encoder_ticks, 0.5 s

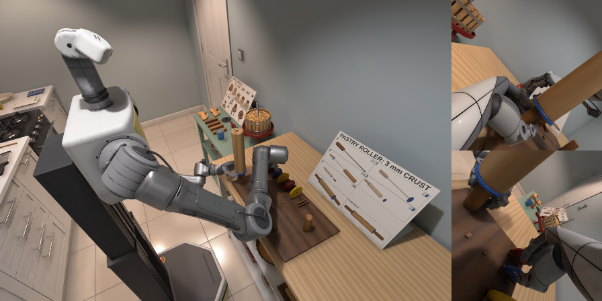R joints 39 24 -50 89 52 -53 -44, 668 -9 940, 38 0 -92, 0 100 0, 22, tips 15 32 134, 26 70 136, 7 70 135, -11 43 71. L joints -11 6 -23 82 -35 26 123, 501 50 926, 31 -95 1, -95 -31 -2, 24, tips 15 -28 134, 26 -68 135, 6 -69 135, -11 -68 132. Torso joints 907. Base. Camera 165 -694 1752, 27 73 -63, 90 -42 -10
2496,2321,1478,3063,2634,1448,1551,22,15,32,134,26,70,136,7,70,135,-11,43,71,1920,2115,1790,2979,1644,2349,3453,24,15,-28,134,26,-68,135,6,-69,135,-11,-68,132,907,0,0,2048

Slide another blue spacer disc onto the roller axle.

2500,2307,1470,3011,2648,1478,1517,22,15,32,134,26,70,136,7,70,135,-11,44,71,1920,2115,1790,2976,1644,2350,3451,10,12,-61,122,22,-50,128,6,-58,130,-11,-63,130,907,0,0,2048
